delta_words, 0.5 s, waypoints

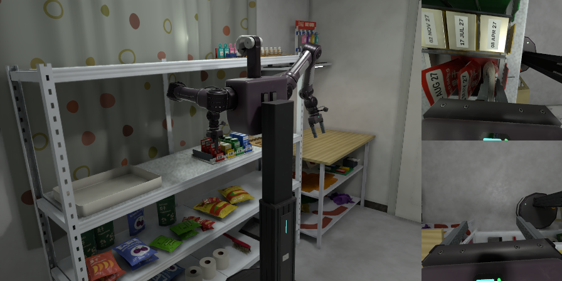R 680 507 1972, 24 95 -18, -67 4 -74, 110. L 4 550 1886, 3 100 -3, 64 -4 -77, 12. Base. Camera 633, -1 26 97, 100 5 0

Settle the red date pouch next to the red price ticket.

R right 0 L left 4 up 4 away 6 tipnear 4 tipright 3 close 1 B500499500
